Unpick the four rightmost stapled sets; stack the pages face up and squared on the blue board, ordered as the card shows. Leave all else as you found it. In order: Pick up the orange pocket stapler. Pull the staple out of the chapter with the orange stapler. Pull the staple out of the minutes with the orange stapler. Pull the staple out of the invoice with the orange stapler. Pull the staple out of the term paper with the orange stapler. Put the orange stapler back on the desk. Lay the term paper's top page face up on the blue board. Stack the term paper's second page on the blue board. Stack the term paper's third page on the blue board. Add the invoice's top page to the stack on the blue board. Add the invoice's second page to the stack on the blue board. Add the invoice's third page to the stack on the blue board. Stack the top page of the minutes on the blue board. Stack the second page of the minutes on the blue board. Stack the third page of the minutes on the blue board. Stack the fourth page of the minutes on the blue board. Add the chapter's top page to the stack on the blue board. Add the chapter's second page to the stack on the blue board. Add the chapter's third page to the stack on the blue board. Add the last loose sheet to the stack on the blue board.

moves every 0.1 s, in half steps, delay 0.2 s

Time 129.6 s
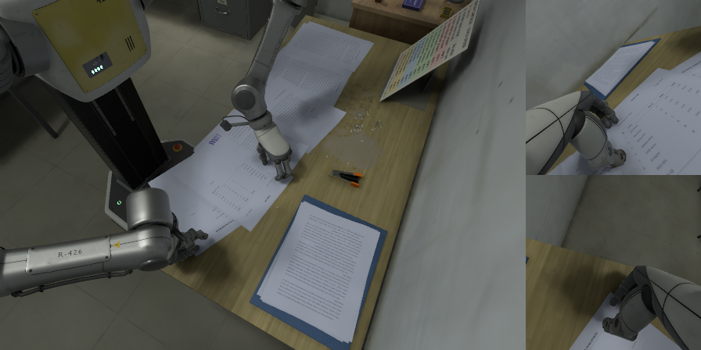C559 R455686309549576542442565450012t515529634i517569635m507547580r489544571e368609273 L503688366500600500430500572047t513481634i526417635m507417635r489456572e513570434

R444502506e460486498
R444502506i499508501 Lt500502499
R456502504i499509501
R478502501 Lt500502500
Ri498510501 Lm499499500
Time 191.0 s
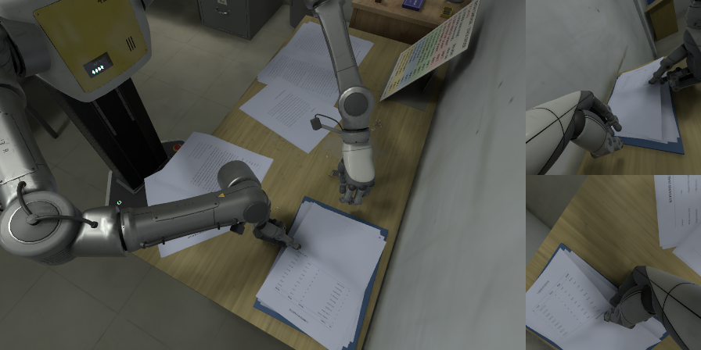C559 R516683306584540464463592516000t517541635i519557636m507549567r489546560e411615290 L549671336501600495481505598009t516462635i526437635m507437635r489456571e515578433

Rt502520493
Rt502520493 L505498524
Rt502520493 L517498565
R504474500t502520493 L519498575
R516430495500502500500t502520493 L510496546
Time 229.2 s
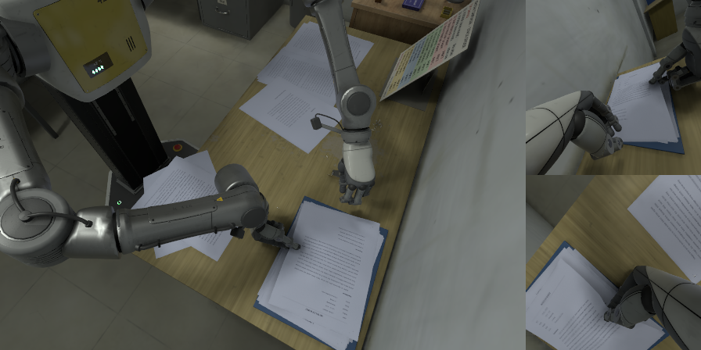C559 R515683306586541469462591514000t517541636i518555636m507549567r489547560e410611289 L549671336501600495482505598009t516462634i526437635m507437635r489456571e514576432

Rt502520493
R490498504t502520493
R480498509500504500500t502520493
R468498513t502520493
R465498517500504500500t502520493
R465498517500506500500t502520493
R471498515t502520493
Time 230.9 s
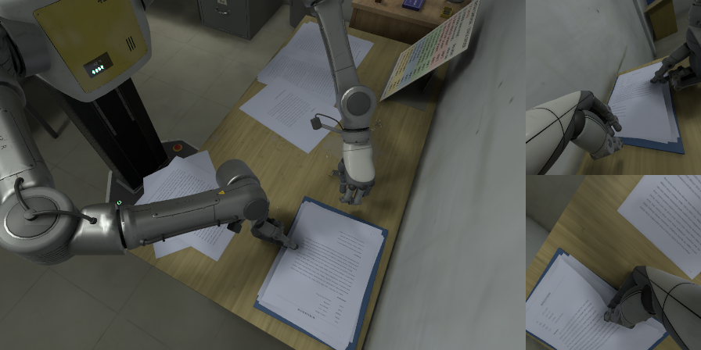C559 R514683306583541461463591518000t517541636i518555636m507549567r489547560e412612290 L549671336501600495482505598009t516462634i526437635m507437635r489456571e514576432

Rt502519493
Rt502520493 L493500480
Rt502520493 L484500443
Rt502520493 L477506415
Rt502520493 L474514405
Rt502520493 L477536425
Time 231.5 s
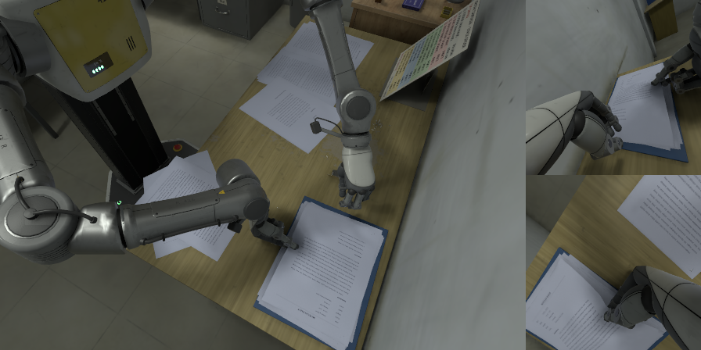C559 R514682306583541461463591517000t517541635i518555636m507549567r489547560e412612290 L548671331501600495482505598009t516462634i526437635m507437635r489456571e512577427

Rt502520493 L486566459
Rt502520493 L496572488
Rt502520493 L498552502
Rt502520493 L498526502
Rt502520493 L496510502
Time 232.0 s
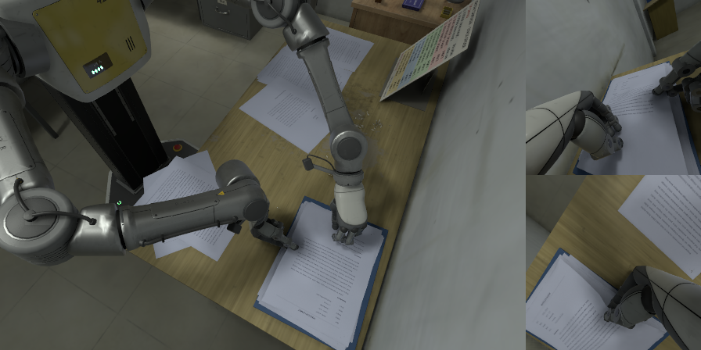C559 R514683306583541461463591518000t517541635i518555636m507549567r489547560e412612290 L544683315501600495482505598009t516462634i526437635m507437635r489456571e505591411

Rt502517494i503484494m500500501 L498504504
Rt501509496i501494497m500499505r500498504
Rt500499498i498505499m500499506r500497507
Rt499496499i497510500m500498509r500499506
Ri498511499m500499508r500499506 L498500502t500500501i500500501
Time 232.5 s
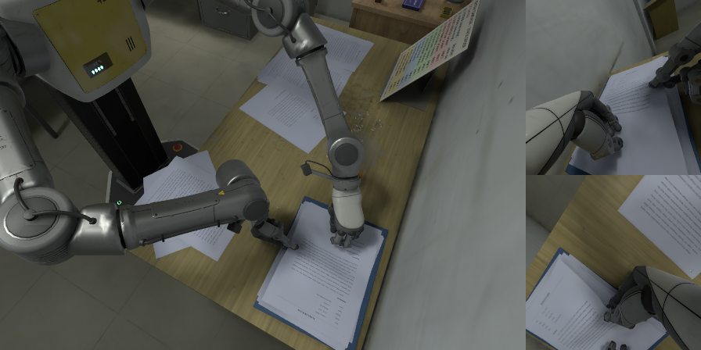C559 R514683306583541461463591518000t517541635i520554635m507548569r489546561e412612290 L544687315501600495482505598009t517462634i526437635m507437635r489456571e505595411

Ri499507500m500500502r500499505
Rt500499500i500502500m500501502
Ri500499501
R502496500502502508500t500498500i500501501
R506490498509502522500
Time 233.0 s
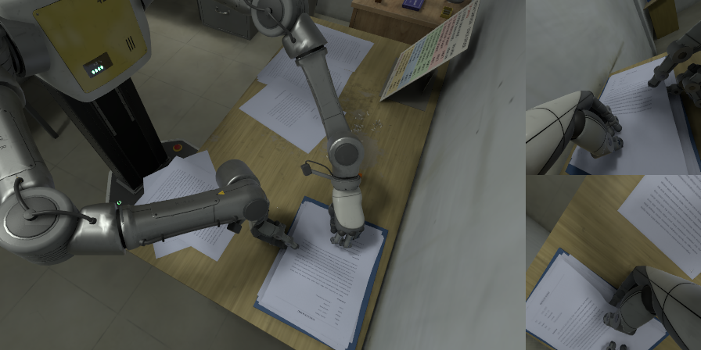C559 R514683306583541461463591518003t516537634i517565635m507547578r489543571e412612290 L544687315501600495482505598008t516462635i526437636m507437635r489456571e505595411

R508484498513500530500t499496500i499503500
R506484500515500533500 Lt500500499i500500499
R502488502517500533500
R498490504515500531500t500497500i500503500
R482490511513500530500t500498500 L498500504
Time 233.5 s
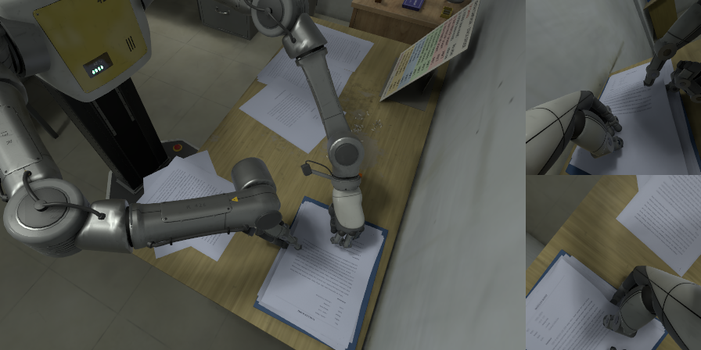C559 R515681305573559465447581525008t516533634i516567636m507547580r489543572e417610293 L544687315501600495482505598008t516462635i526437636m507437635r489456571e505595411

R465492519511500526500t500497500i500504500
R455490526509500518500 Lt500498500m499501500
R453482526 Lt500494498i499503499m499503499r500500497
R463482517 Lt501491498i499504499m499504499
R480490509 Lt500494498r500500497
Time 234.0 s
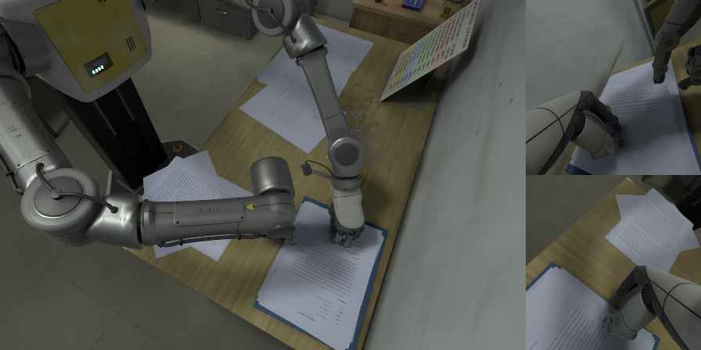C559 R509680309556578473429562533013t515530634i517571636m507547580r489543572e421609296 L544687315501600495482505598008t517461634i526437635m507438635r489456571e505595411

Li500501500r500500497
Lt499501500m501500500r500500497
Lt499503501i500499500m501499500r500500497
Li500498501m500498501r500499498
Lt499504502r500499500
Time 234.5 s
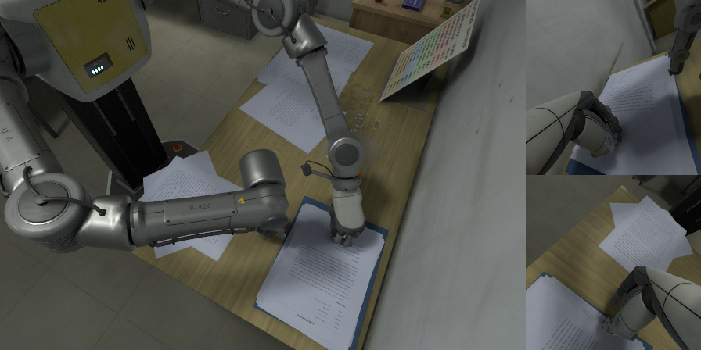C559 R504678311556579474429562534014t515529634i516572636m507547580r489543572e418607293 L544687315501600495482505598000t518455632i525441634m506441634r489456566e505595411

L498496506r500500501
Lr500501502
Lr500501502
Lr500500502
Lr500500502
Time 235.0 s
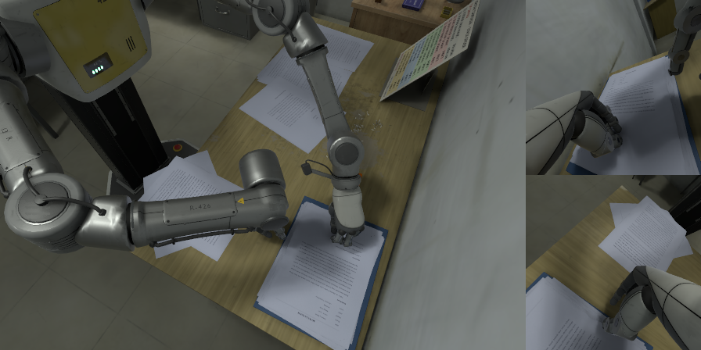C559 R504678311556579474429562534014t515529634i516572636m507547580r489543572e418607293 L544687316501600495482505598003t517458634i525439635m506440635r489456566e506595412

R494498502500498500500 L496496502i501500500r500500502
R478500507500490500500 L496478502
R460500512500480500500 L494460510t500501500r500500501
R449502514500472498500 L482462545t499503500i500498500m500497500r500500502
R448502512500472498500 L465476583
R451502514500472500500 L454484602
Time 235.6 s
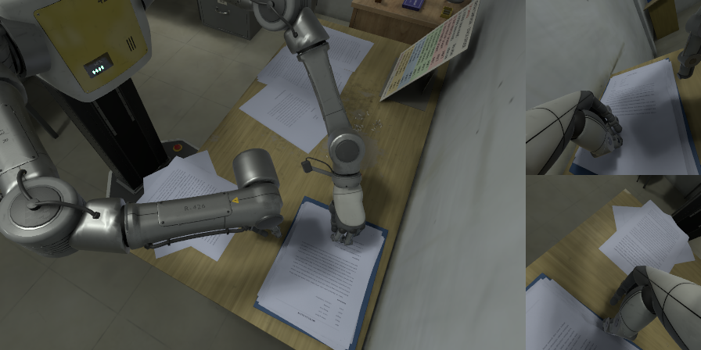C559 R500678313558579478427562528014t515529634i516572636m507547580r489543572e415607291 L544683316501600495482505598004t517459634i526439635m506440635r489456569e506590413

R453502514500472500500 L452486604r500500501
R452504512500472500500 L446488600
R452502512500472500500 L440490594502504502500
R452502512502472500500 L427494585502506502500
R452502512502474500500 L419496577500506502500e508484560
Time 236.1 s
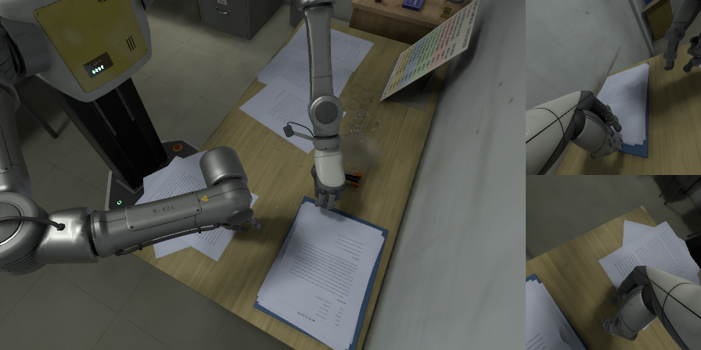C559 R487679316563578493423563509014t515529634i516572636m507547580r489543572e404607284 L533678340502600494481506598009t517462634i526437635m506437635r489456571e516578438

R452504512500474500500 L408502566500508502500e506492546
R454502512500472500500 L402504554502512502500
R454502510500472500500 L396508544502514502500
R454502510500472500500 L393508536502514502500
R454504512500472500500 L393508534502512502500
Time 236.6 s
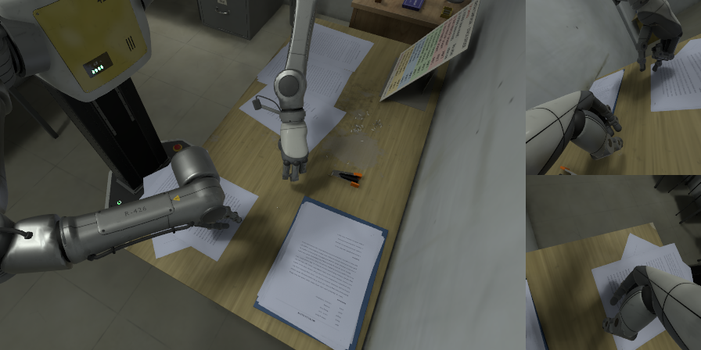C559 R475680320563577509423564489014t515529634i516572636m507547580r489543572e394606279 L511678358502600494488506599009t517462634i526437635m506437635r489456571e519574454

R454502512500474500500 L393508532502512502500e499510486
R453502514500474500500e470490489 L393508534500512502500e499512482
R453502514500472500500 L393508534500514502500
R454502512502472500500 L393508534500514500500
R454504512502472500500 L393508534500514500500
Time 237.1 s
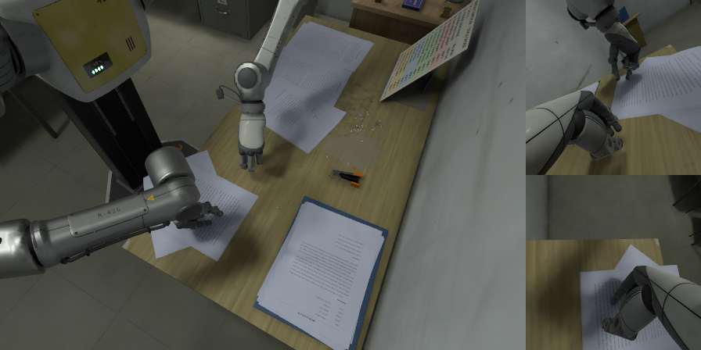C559 R463681324559577524429564471014t515529634i516572636m507547580r489543572e385604276 L484680367501600494499506600009t517462634i526437635m506437635r489456571e519575453

R452504512500472500500 L393508532500512502500e496528456
R455504514500474500500 L399514532502512502500
R462514511500478500500 L427530523502510500500
R472526505500486500500 L457542516
R484520489500492500500 L482532509
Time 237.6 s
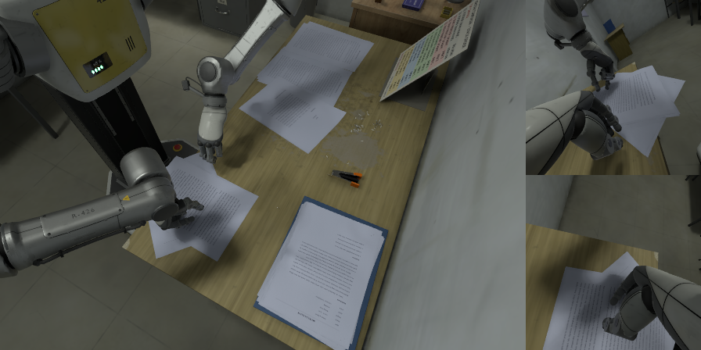C559 R451682327552576538439564454014t515529634i516572636m507547580r489543572e376603274 L456683376500600494510506599009t517462634i526437635m506437635r489456571e518583444

R491506468 L494512504
R490498448 Lm500499500
R490500436 Lt500496499i499502499m500501499r500500499
R489500430i499503500 Lt500492498i499504499m500503499r500500497
R489502428 Lt501491497i499504499m500504499
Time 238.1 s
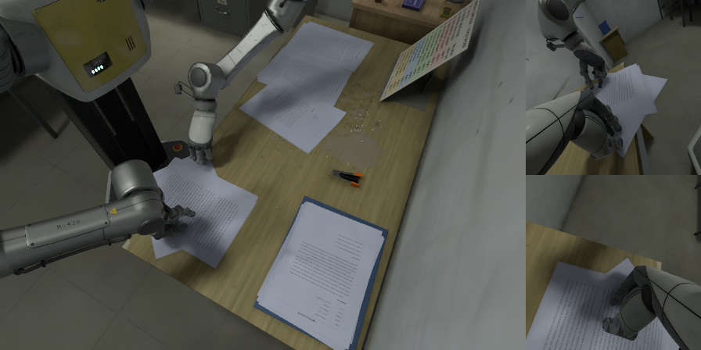C559 R446686322549576542442565450013t515529634i517570635m507547580r489543572e369603273 L451689378500600495513505599008t517461634i526437635m506436635r489456571e518591440

R489502430i499504500 Lt500494498r500500497
R489502432i499505501 Lt499498500r500500497
R489502432 Lt498509503i501497501m500497502r500500503
R490500436i499506501
R492500458i499507501
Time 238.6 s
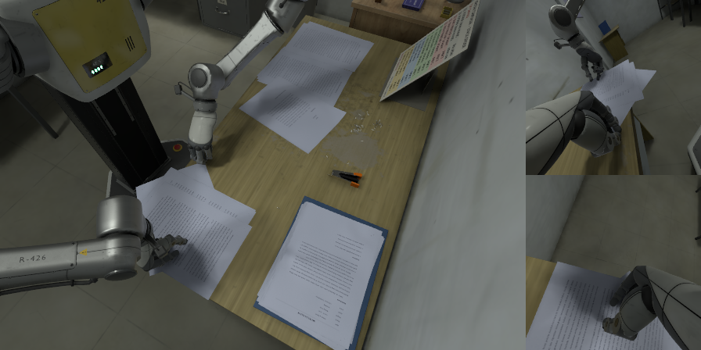C559 R444686303549576542442565450013t515529634i516569634m507547580r489543572e358600272 L451689378500600495513505599000t518453632i525440634m506440633r489456567e518591440

R497498484i499508501 Lt499506501r500500501
R498484498506498494500i499508502
R494472494513496485500i499508502 Lt499505501
R479478479521492479500 Lt499505501
R464488461527488477500i500498499 Lt499505502
